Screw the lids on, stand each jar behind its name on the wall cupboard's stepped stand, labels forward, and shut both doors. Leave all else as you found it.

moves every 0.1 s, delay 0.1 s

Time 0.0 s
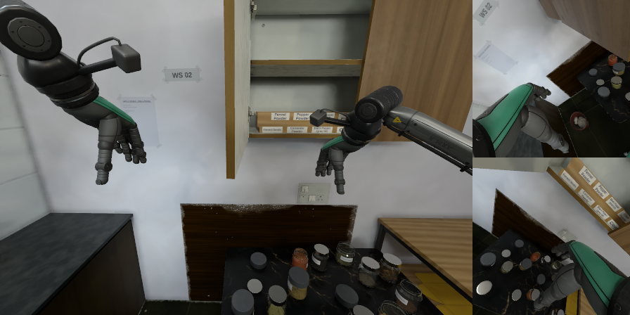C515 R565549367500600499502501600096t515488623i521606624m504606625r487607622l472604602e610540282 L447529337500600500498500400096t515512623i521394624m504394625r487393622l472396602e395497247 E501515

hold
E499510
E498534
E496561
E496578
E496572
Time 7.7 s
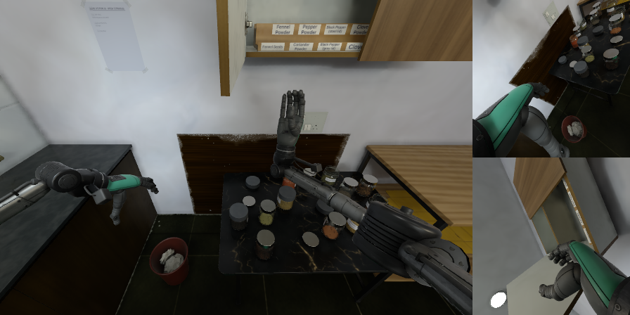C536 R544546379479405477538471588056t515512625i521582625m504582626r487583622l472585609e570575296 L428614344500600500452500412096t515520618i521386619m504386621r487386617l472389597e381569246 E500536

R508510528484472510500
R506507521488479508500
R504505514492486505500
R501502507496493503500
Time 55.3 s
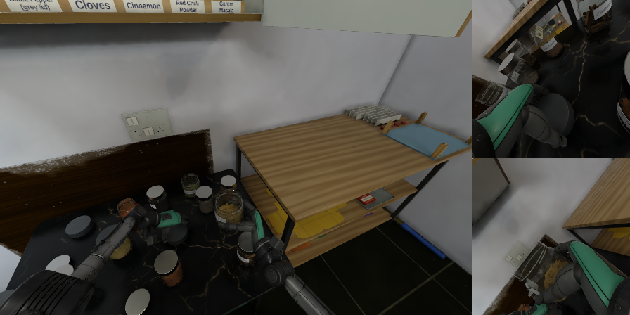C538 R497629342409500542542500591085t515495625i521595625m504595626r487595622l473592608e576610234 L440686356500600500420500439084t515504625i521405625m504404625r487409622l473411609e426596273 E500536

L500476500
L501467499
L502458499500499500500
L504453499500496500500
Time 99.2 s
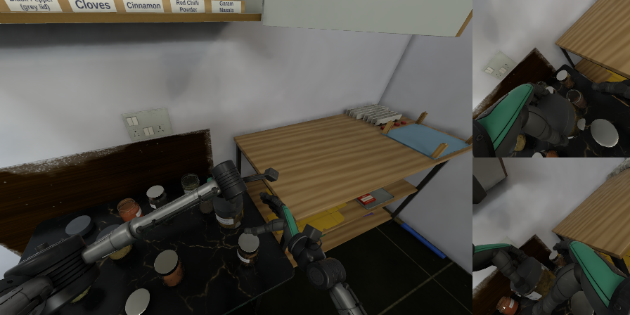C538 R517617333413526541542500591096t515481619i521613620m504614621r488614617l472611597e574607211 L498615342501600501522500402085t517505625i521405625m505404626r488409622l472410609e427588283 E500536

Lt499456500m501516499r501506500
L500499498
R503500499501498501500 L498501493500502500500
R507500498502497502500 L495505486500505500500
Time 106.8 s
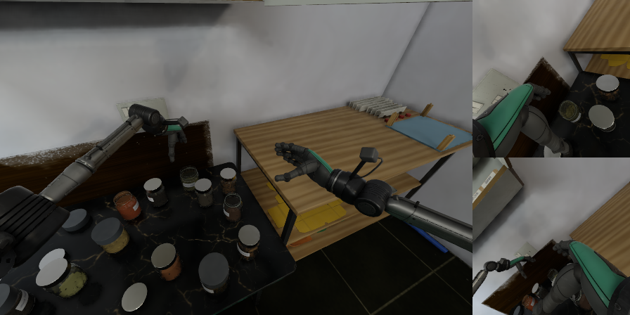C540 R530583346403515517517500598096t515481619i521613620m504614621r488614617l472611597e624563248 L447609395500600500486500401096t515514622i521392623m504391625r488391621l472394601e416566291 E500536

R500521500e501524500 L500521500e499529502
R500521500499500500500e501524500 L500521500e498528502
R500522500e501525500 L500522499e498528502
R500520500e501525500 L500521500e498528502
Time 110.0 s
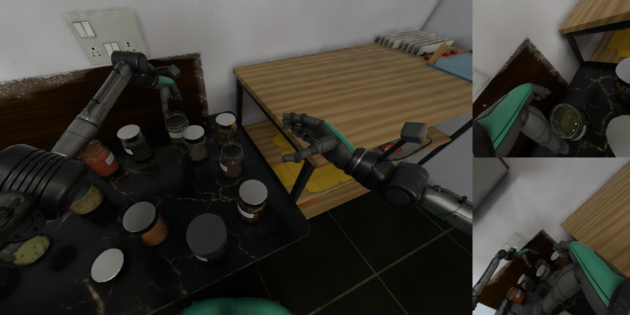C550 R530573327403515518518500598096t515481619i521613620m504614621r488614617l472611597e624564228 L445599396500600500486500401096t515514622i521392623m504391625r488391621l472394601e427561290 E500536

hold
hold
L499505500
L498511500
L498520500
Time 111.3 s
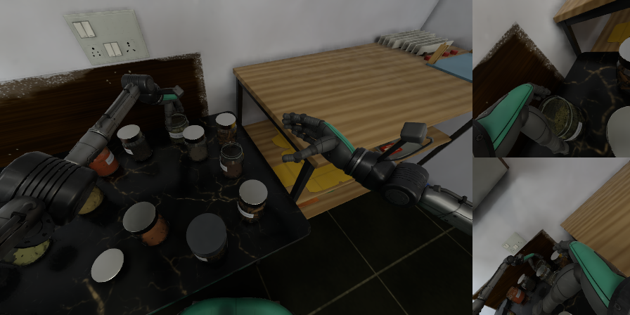C550 R530573327403515518518500598096t515481619i521613620m504614621r488614617l472611597e624564228 L444614397500600500486500401096t515514622i521392623m504391625r488391621l472394601e430565289 E500536

hold
hold
Lt500498501i500504502m500504501r500505501l500503502
Lt500493503i500510502m500509501r500510501l501507504
Lt500489502i500512501m500512500r500512500l501510505
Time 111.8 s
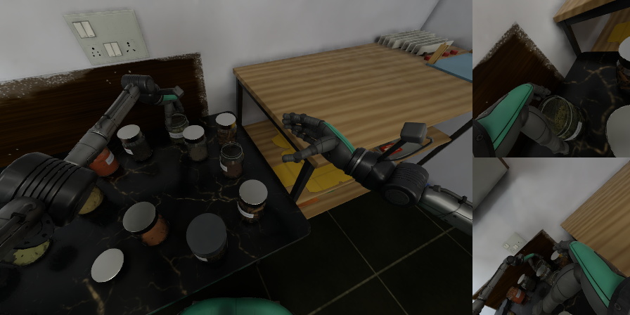C550 R530573327403515518518500598096t515481619i521613620m504614621r488614617l472611597e624564228 L444614396500600500486500401096t515514622i521393624m504392625r488392621l472394601e430565289 E500536

Lt500490501i500510500m500512500r499511500l501509504
Lt500491501i500510500m500512500r499512500l500508503
Lt500501501i500501500m500512500r500512500l500507503
Lt500487503i500510501m500503500r500503500l500503502
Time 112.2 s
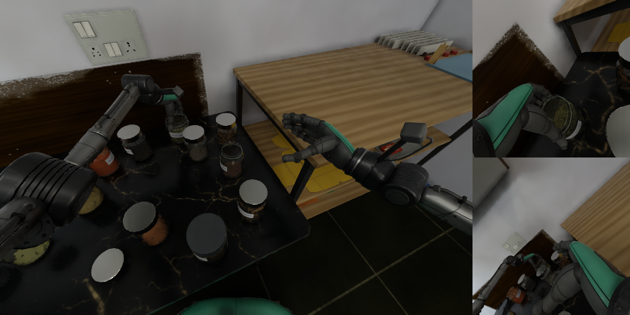C550 R530573327403515518518500598096t515481619i521613620m504614621r488614617l472611597e624564228 L444614396500600500486500401084t515505625i521406625m504407625r487408622l473406607e430565289 E500536

Lt500468502i500518501m500505500r500499500
Lt501450498i499524499m500508499
Lt502454498i499525499m501511499
Lt503459497i499529498m501515499r500501500l500499500
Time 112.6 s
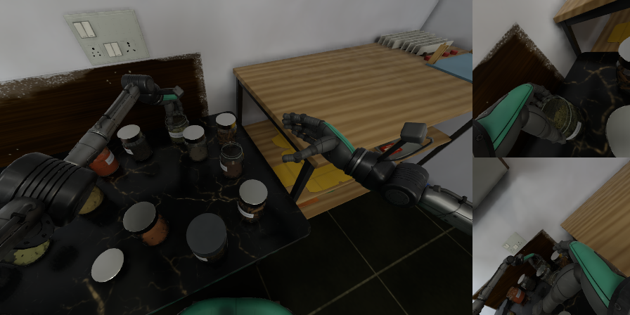C550 R530573327403515518518500598096t515481619i521613620m504614621r488614617l472611597e624564228 L444614396500600500486500401075t514498626i521407626m504407625r487412622l473411609e430565289 E500536

Lt503461497i499530498
hold
Rt500499499i500501499m500501499r500501500l500501499 L500500500
R499499502499501499500e495509498 L500495500
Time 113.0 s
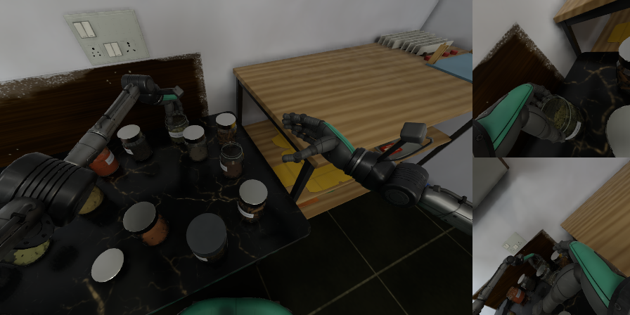C550 R530573327403515518518500598096t515481619i521613620m504614621r488614617l472611597e624564228 L444614396500600500486500401075t514498626i522407626m504407625r487412622l473410609e430565289 E500536

R498498504496502498500m500501500e489522497 L500488500
R496497507493505497500e478539497 L500475501
R495499509490509496500e469548500 L500465500
R493499511490515495500e460550504 L501453500
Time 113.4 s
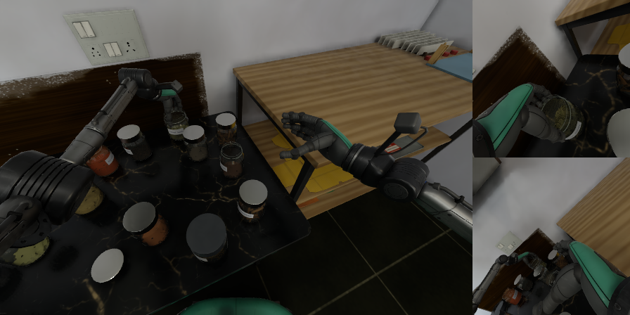C550 R530573329404519520521505598096t515480618i522613619m504615621r488615617l472612597e620573227 L444610396500600500486500401075t515497626i522407626m504407626r487412622l473410609e429564289 E500536

R492502510491519496500 L502449498
R493506506496521499500 L506448495
R495512500502521501500 L512450491
R498516493508518504500 L522454485
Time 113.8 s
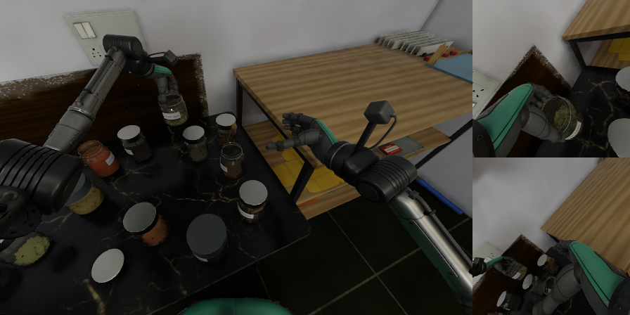C550 R527575334413526543547515587096t516480618i521614619m504615621r488615617l472612596e602592228 L446588395500600500486500401075t515497626i522407626m504407626r487412622l473410609e427559290 E500536

R502517487513515506500 L531459478
R506518484516510507500 L540469471
R508516483515507507500 L546476466
R507512486512503506500 L550484464e504510498
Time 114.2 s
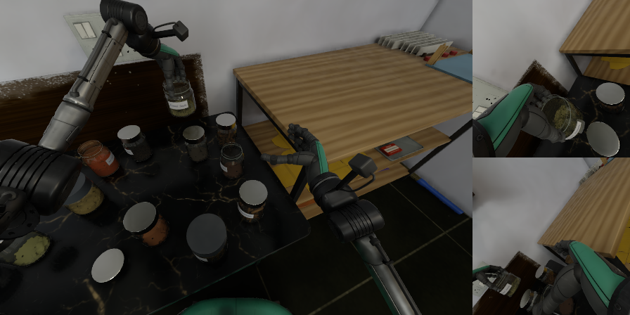C550 R529581330422509562563504578096t515480618i521614619m504615621r488615617l472612596e582602209 L459573386500600501486501401075t515497626i522407626m504407626r487412622l473410609e426559290 E500536

R505508490508501504500 L551489462499501501500t504461497
R503504495 L551494461
L552496460
L553499460
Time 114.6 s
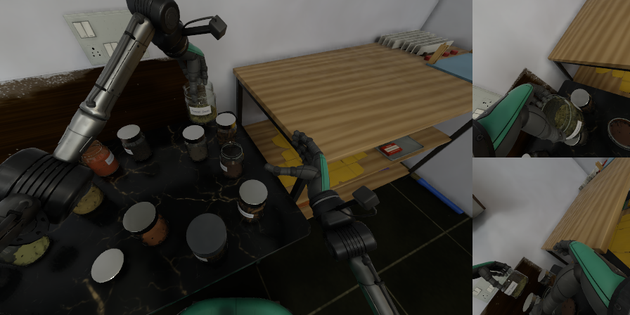C550 R531583327423500564564500577096t515480618i521614619m504615621r488615617l472612596e575601198 L480569370499600501485500401075t516497626i522407626m504407626r487412622l473410609e429563289 E500536

L552500460
L551501459e514501502
L550502460e507490505
L544502463500499500500t501462497e505485507
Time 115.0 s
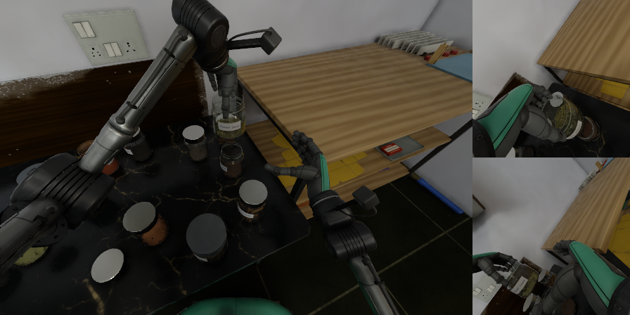C550 R531583327423500564564500577096t515480618i521614619m504615621r488615617l472612596e575601198 L501569353499600501485500401075t516498626i522407626m504408626r487413622l473410609e436567289 E500536

L538502468e504482508
L527502477e502483508
L517500486e501485506
L508500493e500492503
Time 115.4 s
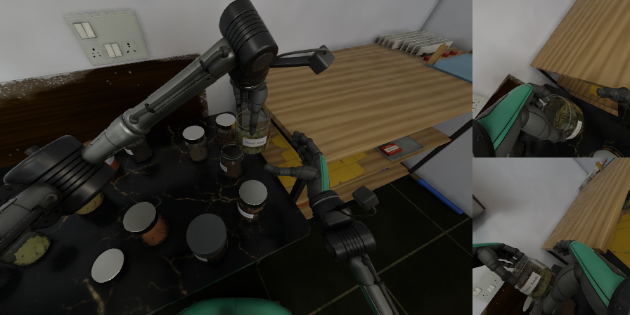C550 R531583327423500564564500577096t515480618i521614619m504615621r488615617l472612596e575601198 L515571341499600501486501401075t516498626i522407626m504408626r487413622l473410609e437560293 E500536

hold
hold
hold
hold
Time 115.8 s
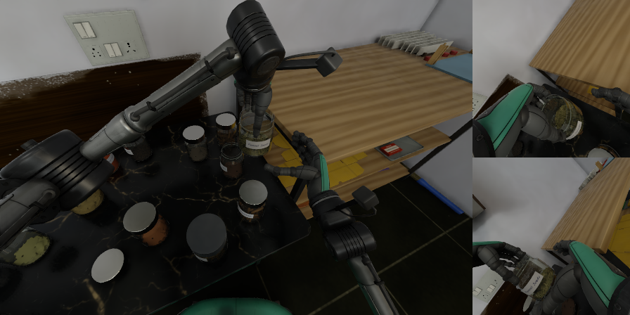C550 R531583327423500564564500577096t515480618i521614619m504615621r488615617l472612596e575601198 L516571340500600500486500401075t516498626i522407626m504408626r487413622l473410609e438558293 E500536

hold
hold
R496500503 Li498530498
R492501507500501500500
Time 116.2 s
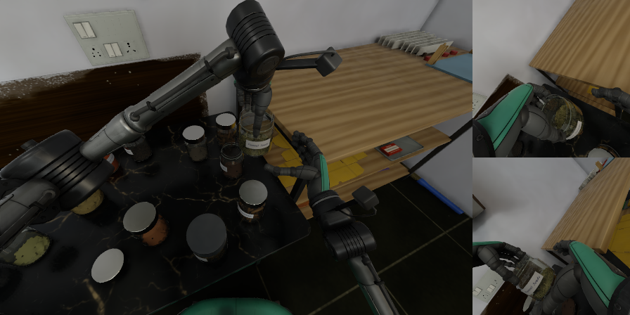C550 R531583327423500564564500577096t515480618i521614619m504615621r488615617l472612596e575601198 L516571340500600500486500401075t516498626i522407626m504408626r487413622l473410609e438558293 E500536

R486501513
R481501517
R478501518 Lt500462498m501514499
R478500517e482508521
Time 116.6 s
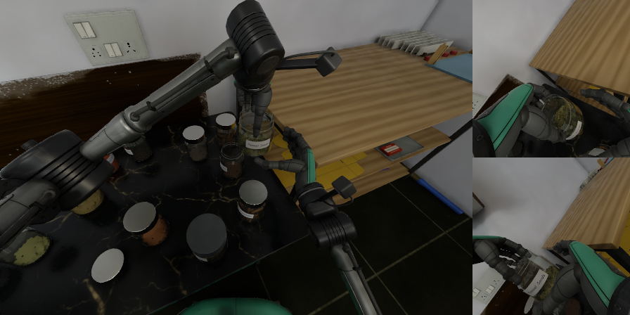C550 R524584333424499565565500576096t515480618i521614619m504615621r488615617l472612596e569604203 L516571340500600500486500401075t516498626i521408626m504408626r487413622l473410609e438558293 E500536

R480499516
R483499514
R487500511
R491500507
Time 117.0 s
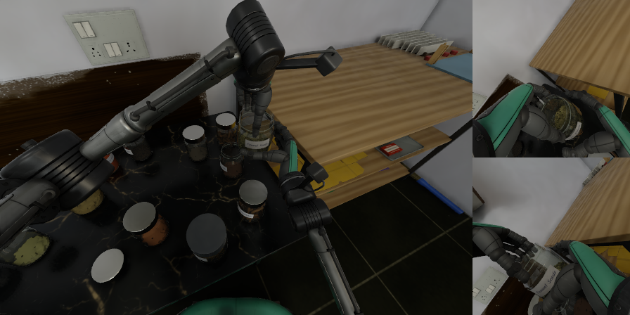C550 R516584339424499565565500576096t515480618i521614619m504615621r488615617l472612596e562606211 L516571340500600500486500401075t514498626i521408626m504408626r487413622l473410609e438558293 E500536

R496499503
hold
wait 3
Rt500504503i500496503m500494503r500494503l500494505 Lt503462498
Rt500510505i500490505m500488504r500488504l500490507
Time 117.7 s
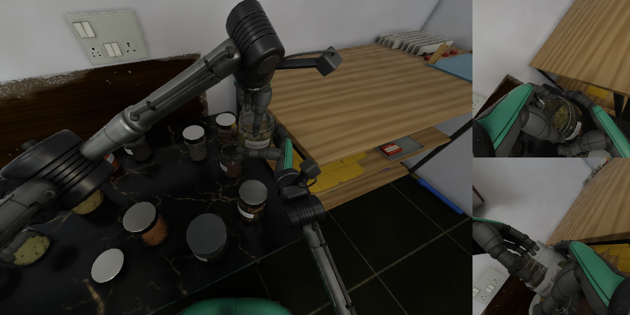C550 R515584341424500565565500576096t515480618i521614619m504615621r488615617l472612596e560607213 L516571340500600500486500401075t514498626i521408626m504408626r487413622l473410609e438558293 E500536

Rt500510505i500488505m500487503r500488503l500490507
Rt500510504i500488503m500489502r500491502l500491505
Rt500507502m500490501r500490501l500494503
Rt500499499i500493500m500489500r500488500
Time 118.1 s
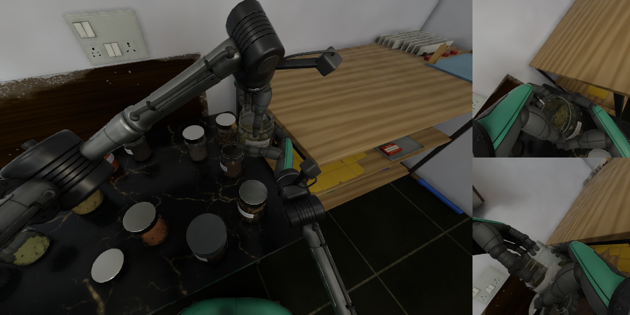C550 R515584341424500565565500576096t515490624i521601625m504601625r488602621l472600604e560607213 L516571340500600500486500401075t515498626i521408626m504408626r487413622l473410609e438558293 E500536

Rt500504501i499494501m500499500r500495500l501497502
Rt500525503i499487502m500497500
Rt500545501i499480502m500493500r500496500
Rt501547500i499476502m500489500r500494501
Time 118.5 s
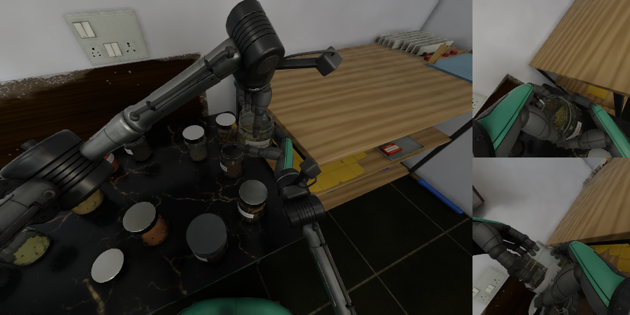C550 R515584341424500565565500576090t515492624i521597625m504596625r488596622l473595607e560607213 L516571340499600500486500401075t515499626i521408626m504408626r487413622l473410609e438558293 E500536

Rt502549499i500470499m500483499r500493501l499500500
Ri500469499r500492501l500496501
Rr500493501l500497501
Rt501549499l500498501
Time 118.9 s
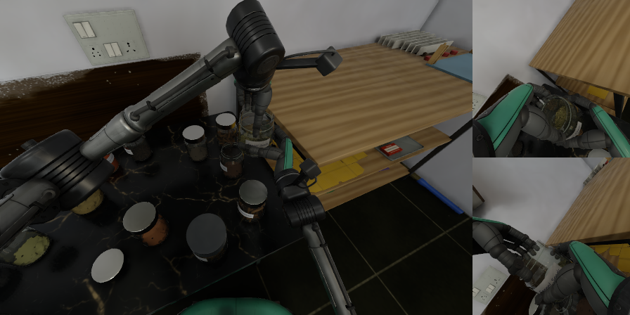C550 R515584341424500565565500576087t516494625i521596625m504595626r488596622l473590609e560607213 L516571340500600500486500401075t515499626i521408626m504408626r487413622l473410609e438558293 E500536

hold
hold
hold
hold
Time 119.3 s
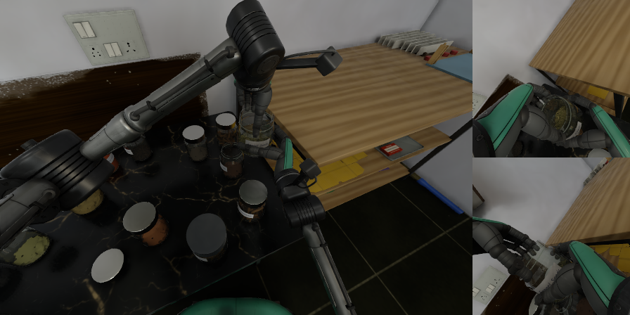C550 R515584341424500565565500576087t516494625i521596625m504595626r488596622l472590609e560607213 L516571340499600500486500401075t515498626i521408626m504408626r487413622l473410609e438558293 E500536

Lt501481501i499515500m501507500
Lt499500500i500501500m500501500
Rt499550499l501500500 Lt500501500i500499500m500499500r500499500l500499500
Lt500501500i500499500m500498500r500498500l500498499
L500498499t500501500i500498500m500498500r500497500l500498499
L500497499t500501500i500498500m500498500r500496500l500496499
L500493499t500511496i500491499m500488499r500487500l499487495e499493502
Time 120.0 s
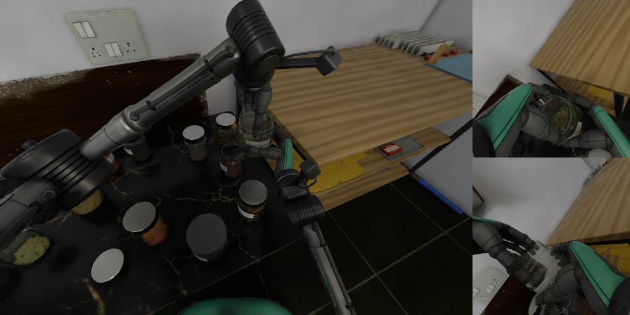C550 R515584341424500565565500576087t514494625i521596625m504595626r487596622l472591609e560607213 L516570340500600500486500401081t515502626i522406626m504406626r487411622l473411609e438558293 E500536

L499488500t500519492i499484495m500483496r500481497l499481490e497487503
L493479501500499499500i499486495m500485496r500482496l500487492e493482504
L485473502499499498500t500508496m500492497r500488496l500493495e489483503
L472471504498498497500t500501500l499495497e481489499
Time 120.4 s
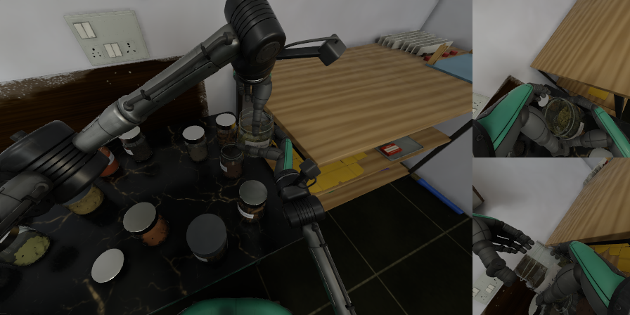C550 R515584341424500565565500576087t514494624i521596625m504595626r487596622l472591609e560607213 L515566340500600500486500401096t515518619i521391622m504389623r487392619l472394601e436553295 E500536

Rt502549499r501494500 L459474506498497496500m500499499l499497498e472495495
L446483507498496495500i500499500e461501489
L438494508497495494500
L434503508497495495500
